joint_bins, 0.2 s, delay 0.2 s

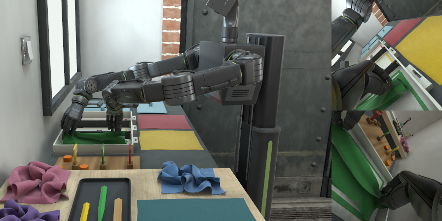R joints 71 19 -75 57 87 -47 -55, 679 -52 55, 34 -6 -94, 22 98 2, 0, tips 13 28 104, 21 38 104, 2 37 105, -10 38 102, -23 40 91. L joints 82 26 -96 86 112 -52 -50, 497 -15 67, 0 -2 -100, 15 99 -2, 0, tips 13 -36 103, 18 -47 106, 4 -44 105, -11 -40 102, -23 -42 92. Torso joints 682. Base. Camera 681 1340 501, -26 -93 -25, -97 26 3

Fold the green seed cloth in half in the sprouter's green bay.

127 125 128 125 127 129 127 0 128 128 128 128 128 128 128 128 128 128 128 128 128 128 128 125 131 128 127 128 128 123 0 128 128 128 128 128 128 128 128 128 128 128 128 128 128 128 128 128 128 128
